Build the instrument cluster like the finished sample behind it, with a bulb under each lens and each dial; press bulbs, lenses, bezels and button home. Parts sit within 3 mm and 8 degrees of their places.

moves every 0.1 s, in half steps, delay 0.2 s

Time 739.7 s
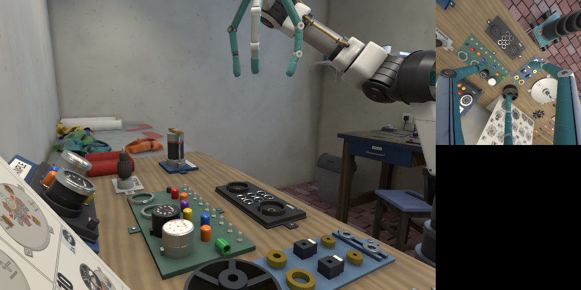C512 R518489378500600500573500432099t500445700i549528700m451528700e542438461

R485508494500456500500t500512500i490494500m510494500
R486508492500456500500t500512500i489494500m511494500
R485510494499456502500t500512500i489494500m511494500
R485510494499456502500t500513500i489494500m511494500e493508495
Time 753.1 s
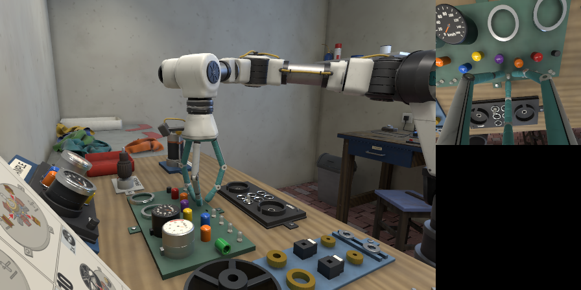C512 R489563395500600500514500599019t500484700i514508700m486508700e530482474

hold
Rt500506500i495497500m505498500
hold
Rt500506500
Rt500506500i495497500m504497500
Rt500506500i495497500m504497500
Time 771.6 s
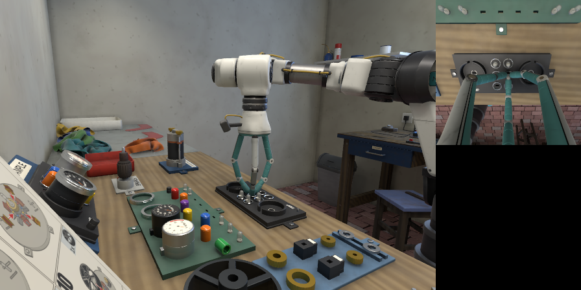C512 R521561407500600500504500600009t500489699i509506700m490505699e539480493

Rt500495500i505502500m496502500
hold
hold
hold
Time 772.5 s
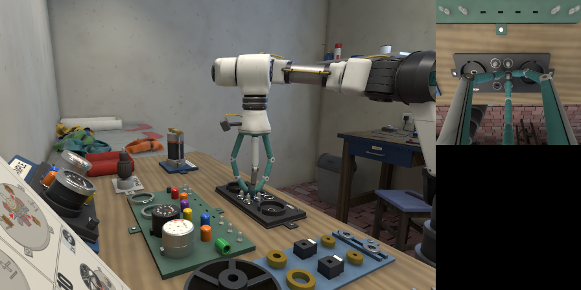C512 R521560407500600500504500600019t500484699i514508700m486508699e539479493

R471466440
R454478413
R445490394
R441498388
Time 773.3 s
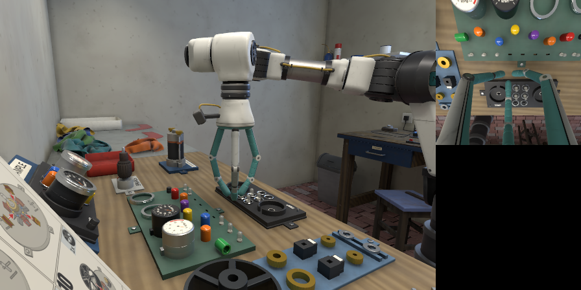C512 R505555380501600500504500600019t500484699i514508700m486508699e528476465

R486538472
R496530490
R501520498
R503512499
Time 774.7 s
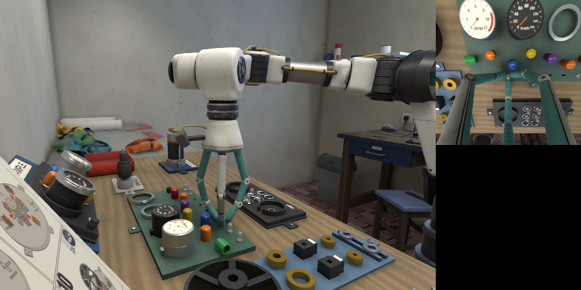C512 R501563372500600500504500600010t500489699i509505699m490506699e526481457

Rt500503498i496498498m504498498
Rt500507497i492495496m509495496
Rt500511496i487492494m513492494
Ri487492494m514492494
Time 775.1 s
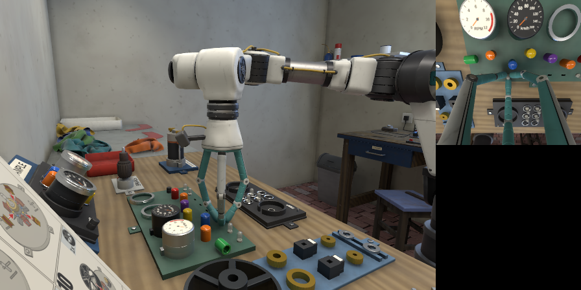C512 R501563372500600500504500600007t500490699i508505700m491505700e526480457

hold
R503490499
R503480499
R503466499m513492494
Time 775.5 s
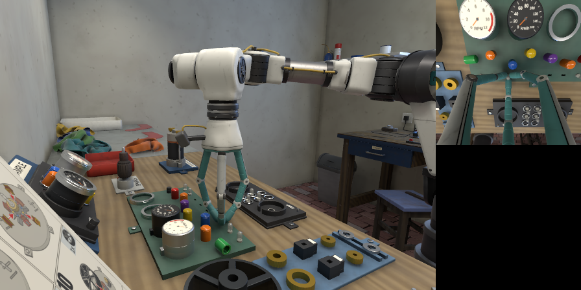C512 R501563372500600500504500600005t500491699i507504699m492505699e526480457

R506456502
R522450520
R543452542
R564464564
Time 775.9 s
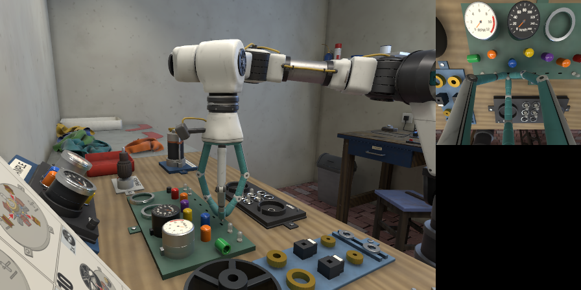C512 R501557372500600500504500600005t500491699i507504699m492505699e526478459

R574478577
R578492581
R578500581e531498590
R580506582
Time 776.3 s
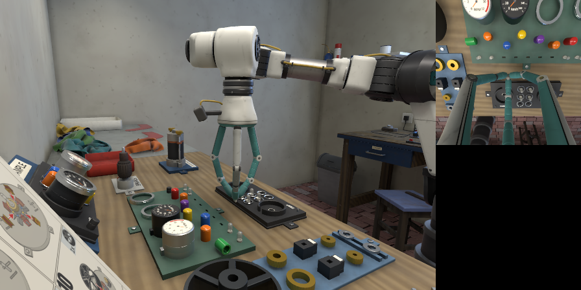C512 R512552383500600500504500600005t500491699i507504699m492505699e530476473

R577510579
R569514568
R555516554
R538516534
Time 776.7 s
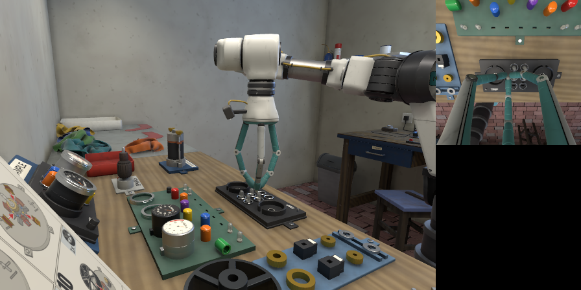C512 R525553397499600499504501600005t500491699i507504699m492505699e536476487

R523516518
R510514507
R504510502
R503506499
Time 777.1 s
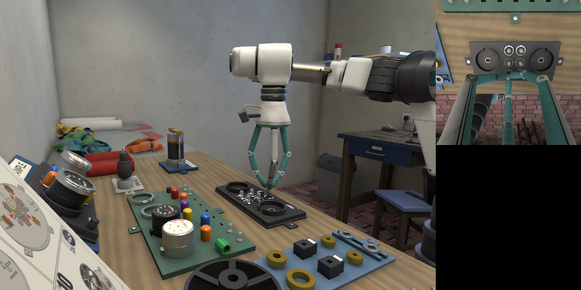C512 R531556403500600500504500600005t500491699i507504699m492505699e539478492

hold
hold
hold
R503506499
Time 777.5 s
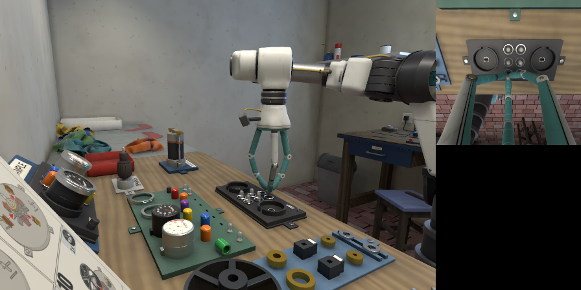C512 R531557404500600500504500600005t500491699i507504699m492505699e538478491

R501514498
R500518500
R501514498
R503510499i488491494
R503506499
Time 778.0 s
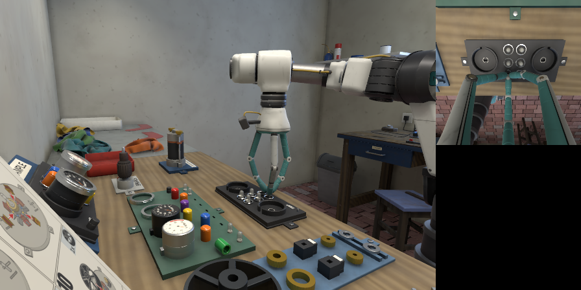C512 R531560404500600500504500600005t500491699i507504699m492505699e538480491

hold
hold
hold
Rt500508497i491494496m509494496
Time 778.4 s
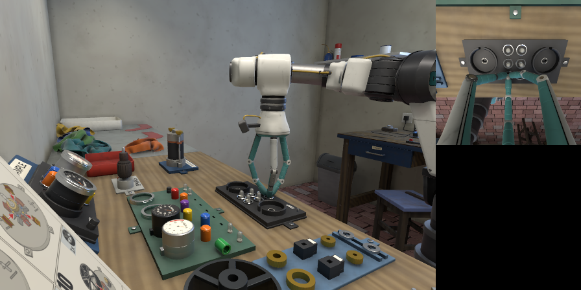C512 R531561404500600500504500600005t500491699i507504699m492505699e538480491

Rt500503499i497498499m503498499
Rt500499500i501500500m499500500
Rt500499500i501500500m499501500
Rt500498500i502501500m499501500
Rt500498500m498501500
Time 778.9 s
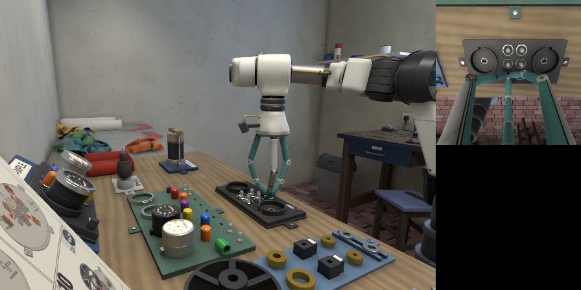C512 R531561404500600500504500600008t500490699i509505699m491505699e538480491

Rt500496500i503502500m497502500
Ri503502500
Ri503502500m498501500
Rt500499500m498501500
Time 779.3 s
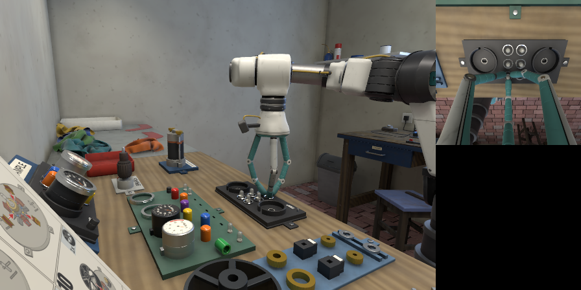C512 R531561404500600500504500600014t500486699i511506699m488507699e538480491

hold
R503488499m499500500
R501476498
R489464500e506484507
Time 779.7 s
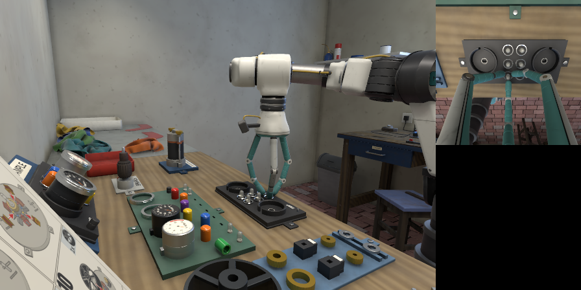C512 R531561404500600500504500600019t500484699i513508699m486508699e538480491

R471460503e506482502
R436464507e505488504
R404472511e502494501
R383484515
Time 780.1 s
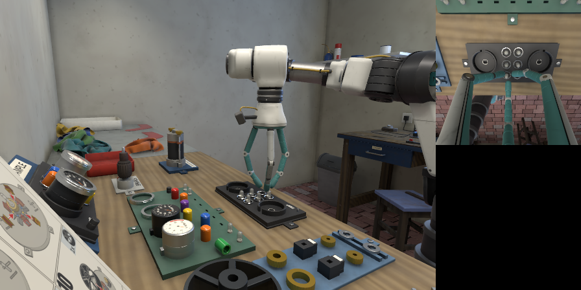C512 R528555404500600500504500600019t500484699i513508699m486508699e539478492

R374490516
R374498516
R374500516
R376508516
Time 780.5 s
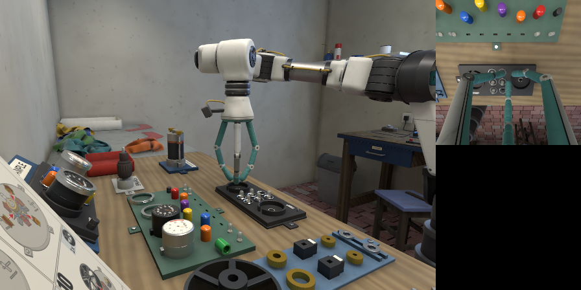C512 R505553407501600500504500600019t500484699i513508699m486508699e538477490

R380514516
R408528511
R443542506e489514480
R476542501e495512491
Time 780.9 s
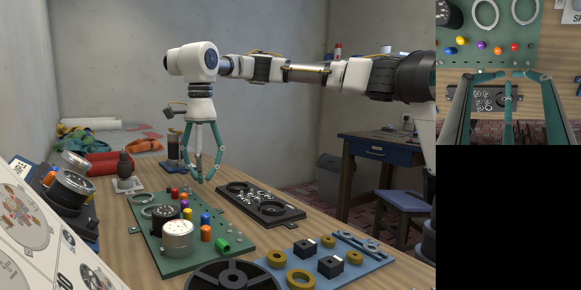C512 R484555410501600500504500600019t500484699i513508699m486508699e534480484

R493534501e498514499
R503520499e499512502
R503514499
hold
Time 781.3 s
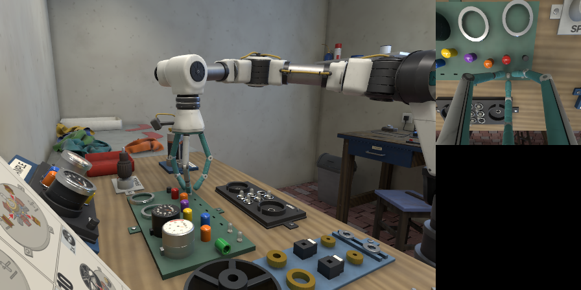C512 R481562411500600500504500600019t500484699i513508699m486508699e533482482

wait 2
Rt500502500i498499500m502499500
Rt500504500i496498500m504498500
Rm504498500
Rt500504500i496498500m504498500
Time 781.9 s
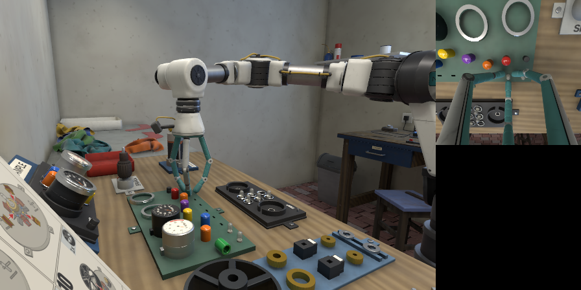C512 R480563411500600500504500600017t500485699i512507699m487507699e533482482

Rt500504500i496498500m504498500
Rt500504500i496498500m504498500
Rt500501499i499499499m502499499
Rt500504498i494496497m507496497
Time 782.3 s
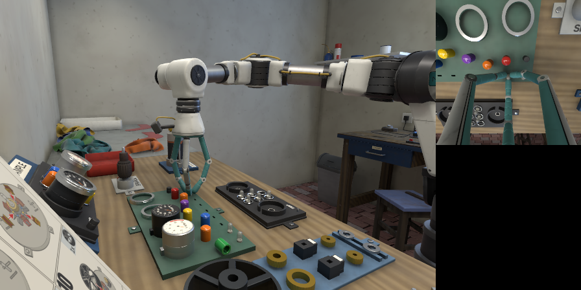C512 R480563411500600500504500600008t500490699i509505700m491505700e533482482

Rt500508497i489493495m512493495
Rt500510496i486492494m514492494
R503496499m513492494
R503488499
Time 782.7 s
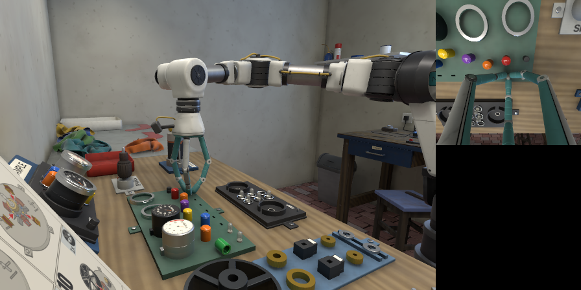C512 R480563411500600500504500600006t500491699i508504699m492505699e533482482

R505478498t500509497
R518468499
R536464498
R570464499
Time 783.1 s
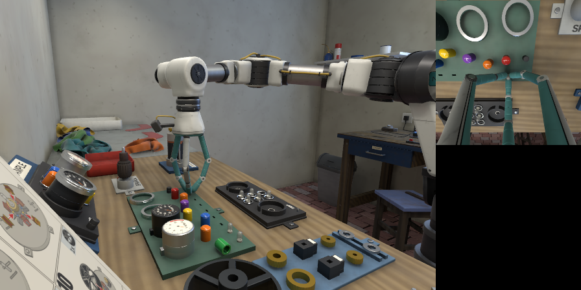C512 R481561411500600500504500600005t500491698i508504699m492505699e534481483

R605468499
R629476499
R638484498e529494549
R638490498e528490542
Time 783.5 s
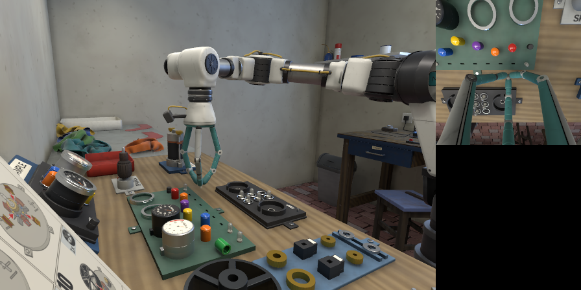C512 R493555411500600500504500600005t500491698i508504699m492505699e537479490

R635494499e524496536
R620500499e519500528
R596508500
R564510499
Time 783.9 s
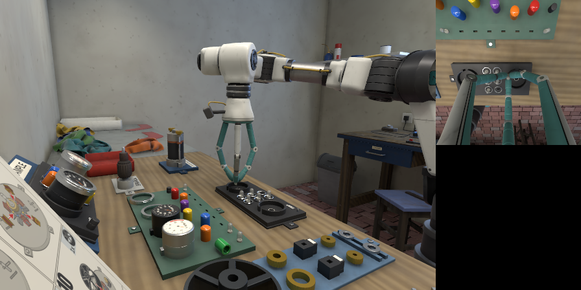C512 R516554410499600500504500600005t500491698i507504699m492505699e542478496

R540514498
R520514498
R510512498
hold
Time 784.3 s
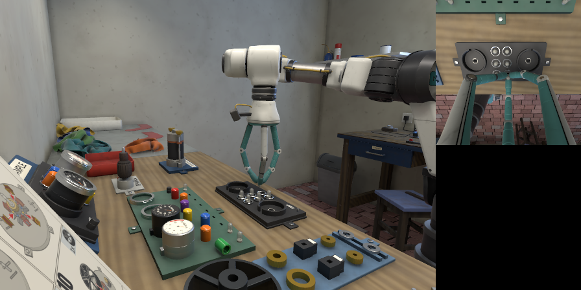C512 R527556410500600500504500600005t500491698i507504699m492505699e542479497

R503502499
hold
hold
hold
R503506499
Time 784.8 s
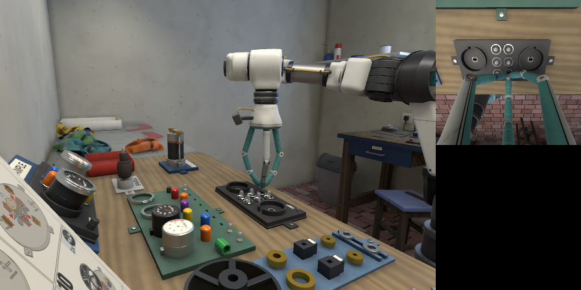C512 R528557410500600500504500600005t500491698i507504699m492505699e542479497

R501512498
R501518498
R501514498
R503510499
R503506499
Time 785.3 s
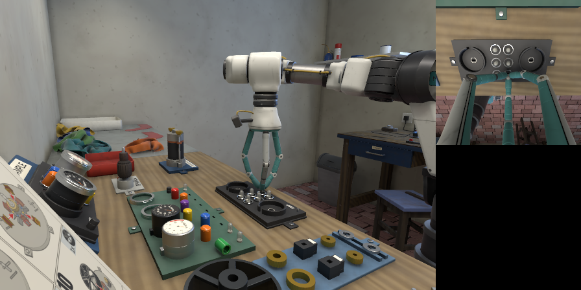C512 R527560410500600500504500600005t500491698i507504699m492505699e542480497

hold
hold
hold
Rt500507498i491494496m509493496
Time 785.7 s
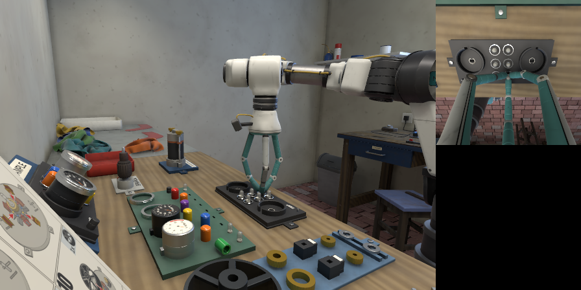C512 R527561410500600500504500600005t500491698i507504699m492505699e542481497

Rt500502500i497498499m503498499
Rt500499500i501500500m500501500
Ri501501500m499501500
Rt500498500i502501500m499501500
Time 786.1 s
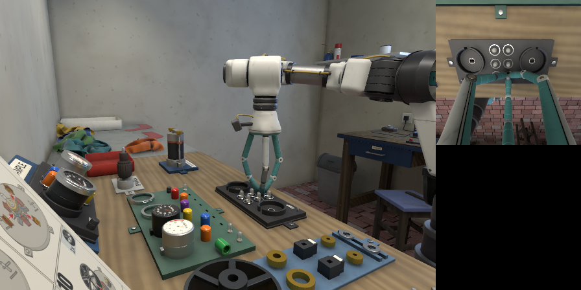C512 R527561410500600500504500600007t500490699i508505699m492505699e542481497

Rt500498500i502501500m498501500
Rt500497500i502501500m497501500
Ri503502500m496502500
Rt500498500
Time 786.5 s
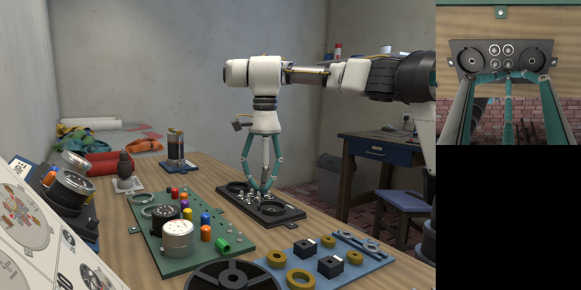C512 R527561410500600500504500600012t500487699i511506699m489506699e542481497

hold
R503496499t500498500i501501500
R503488499
R502476496
R497464486t500500501
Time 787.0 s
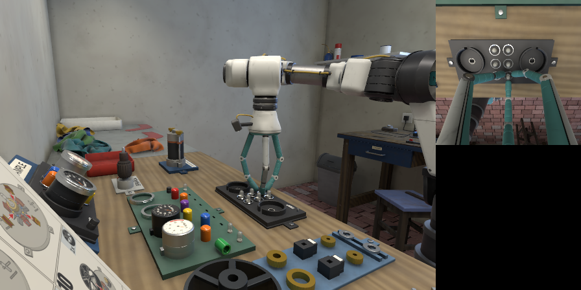C512 R527561410500600500504500600018t500485699i513508699m486508700e542480497

R487458469
R474464439
R461474409e454478413
R450484387
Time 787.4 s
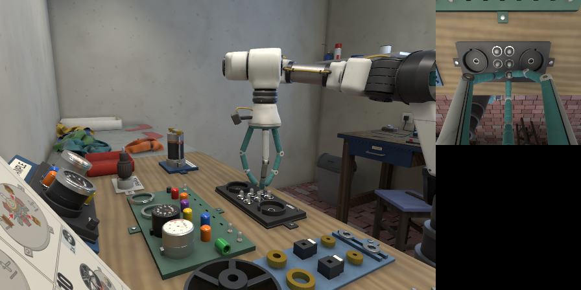C512 R526555407500600500504500600019t500484700i513508699m486508700e540478493

R447490380
R447496380
R448502382
R448508382
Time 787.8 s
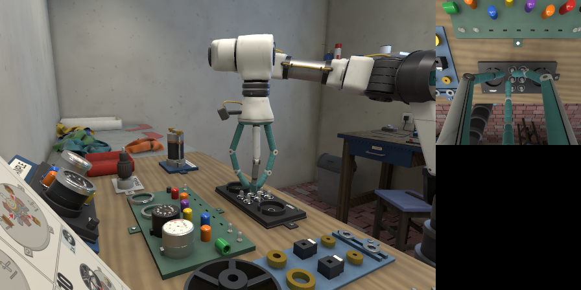C512 R517553389501600500504500600019t500484700i513508699m486508700e530475473

R450514387
R463530413
R478542445
R491542476
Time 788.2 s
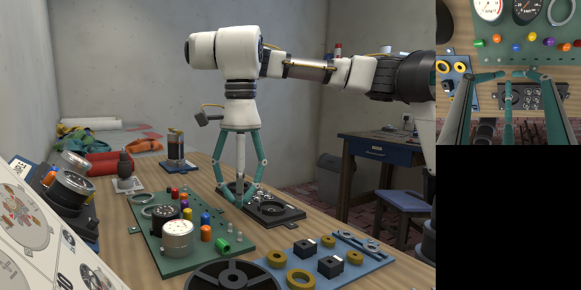C512 R508554369501600501504499600019t500484700i513508699m486508700e525477454

R499534493
R501522498
R503514499
R503506499
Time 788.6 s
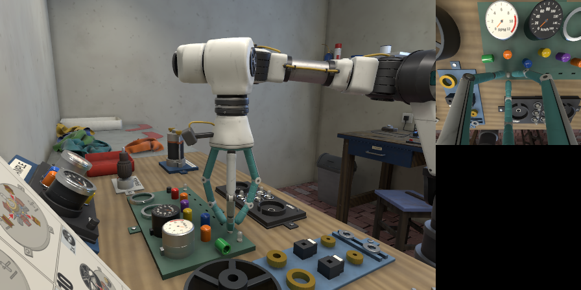C512 R505561364500600500504500600019t500484700i513508699m486508700e525480451

hold
hold
hold
Rt500506500i496498500m504497500
hold
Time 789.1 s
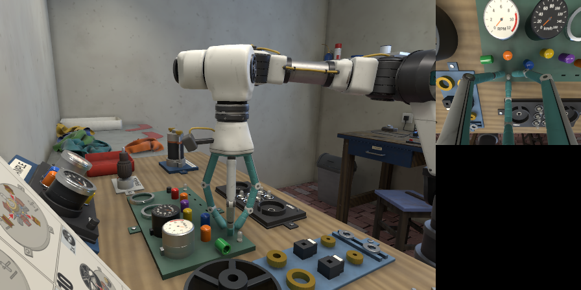C512 R505563364500600500504500600019t500484700i513508699m486508700e525481451

Rt500506500m504497500
Rt500506500i496498500m505498500
Rt500506500i496497500m505498500
Rt500502499i500499500m501500499
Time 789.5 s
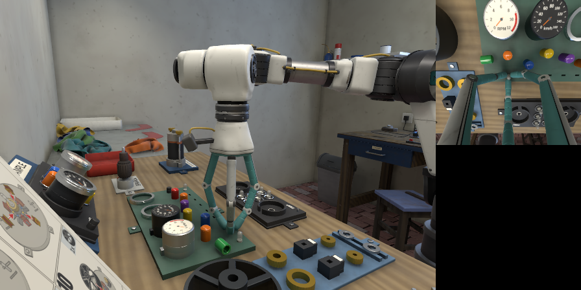C512 R505563364500600500504500600008t500491700i510506699m491505700e525481451

Rt500505497i495496497m506496497
Rt500509496i489493495m511493495
Rt500512496i485492494m514491494
Rt500511496i486492494
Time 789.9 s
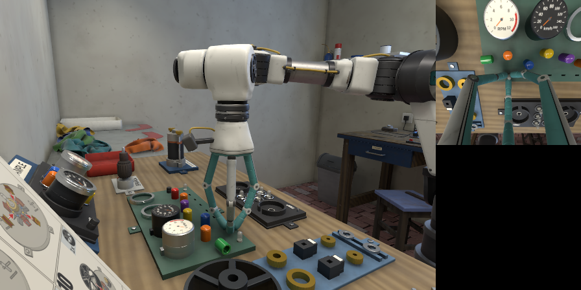C512 R505563364500600500504500600006t500492699i509506699m492505699e525481451

R503494499m514492494
R503484499
R507474503
R515464511
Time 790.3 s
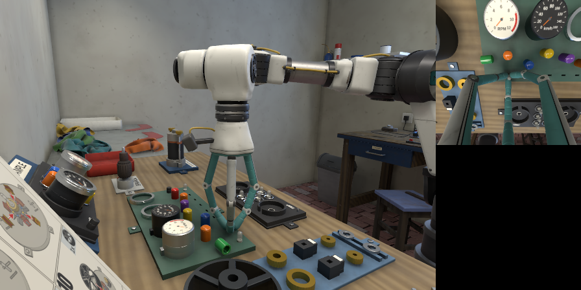C512 R505562364500600500504500600005t500493699i508506699m492505699e525481451

R535462530e507474535
R560462554
R583470575
R594480586
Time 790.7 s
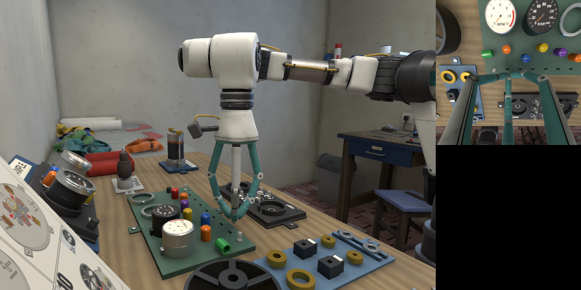C512 R510556369500600500504500600005t500493699i508506699m492505699e526477456

R592492580
R578500568
R558508549
R535514530
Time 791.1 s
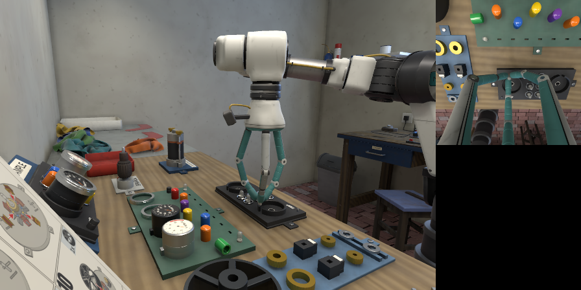C512 R525554382499600499504501600005t500493699i508506699m492505699e530475471

R520516515
R509514504
R504508500
hold
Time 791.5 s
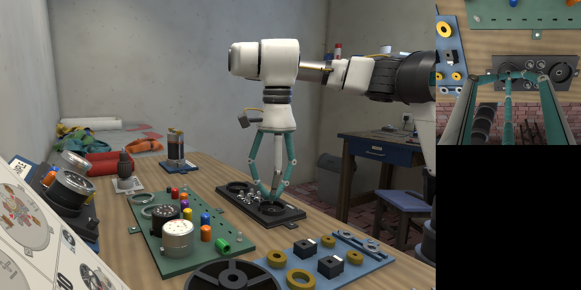C512 R529556387500600500504500600005t500493699i508506699m492505699e531476475

hold
hold
R503506497
R503514497
R502518496
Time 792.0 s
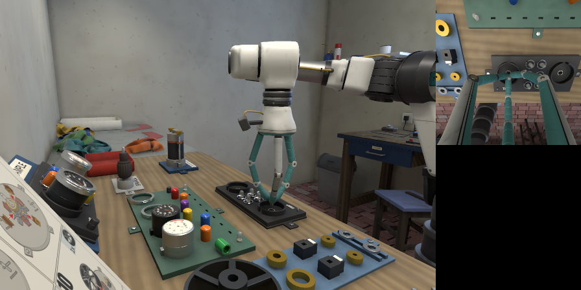C512 R530557387500600500504500600005t500493699i508506699m492505699e531477475

R501516498t500509497i486493494m515492494
R503512499
hold
R503502499
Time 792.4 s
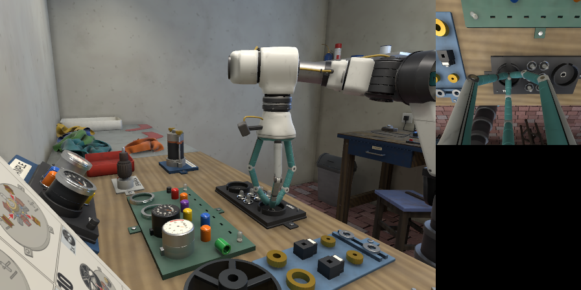C512 R529561386500600500504500600005t500493699i508506699m492505699e530479474

hold
hold
hold
Rt500507498i490495496m511495496
Rt500502499i496498499m504498499
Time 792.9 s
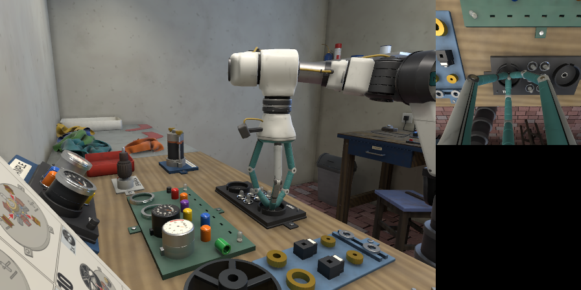C512 R530561386500600500504500600005t500493699i508506699m492504699e530479474

Rt500499500i501500500m499500500
Rt500499500i501501500m499501500
Rt500498500i502501500m499501500
Rt500498500i502501500m498501500
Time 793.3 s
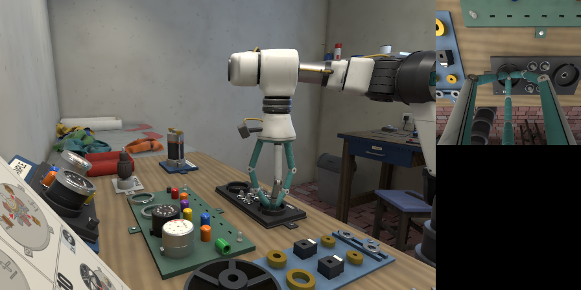C512 R529561386500600500504500600008t500491700i510506699m490505700e530479474

Rt500493500i504502500m496503500
Rt500494500
Ri502500500
hold
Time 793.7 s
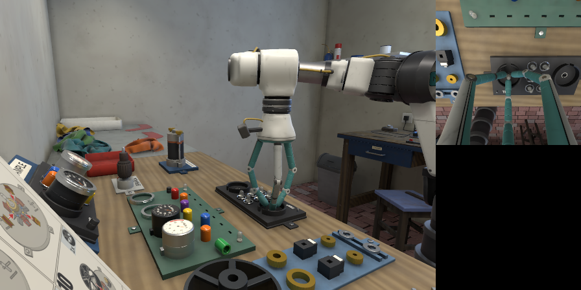C512 R529561386500600500504500600018t500485700i513508699m487508700e530479474

hold
R503488499e503490503
R502476501
R491464505
R476462516
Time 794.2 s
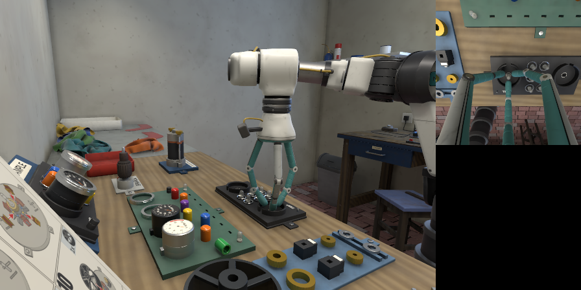C512 R529559386500600500504500600019t500484700i514508699m486508700e530477475

R443466532
R416474549
R398484561
R391490567
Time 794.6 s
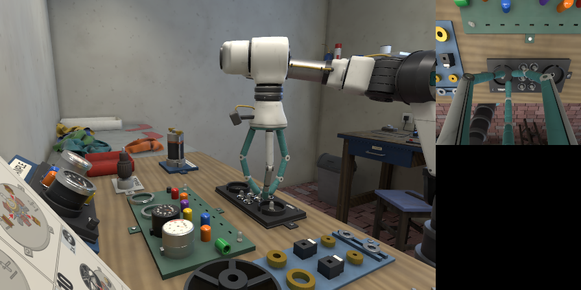C512 R521554391500600500504500600019t500484700i514508699m486508700e533476479

R391494567
R392496565501500503500e512506527
R392500565e509504519
R390502564e503504508
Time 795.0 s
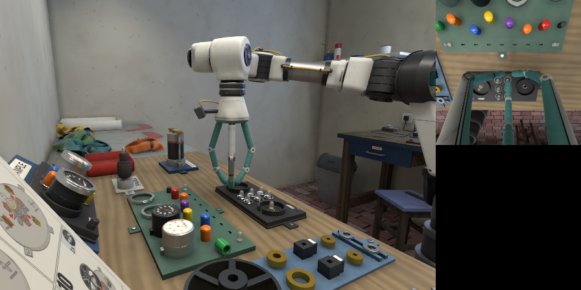C512 R502553403501600500504500600019t500484700i514508699m486508700e535478486

R392508565
R398516561
R421528547
R451540529
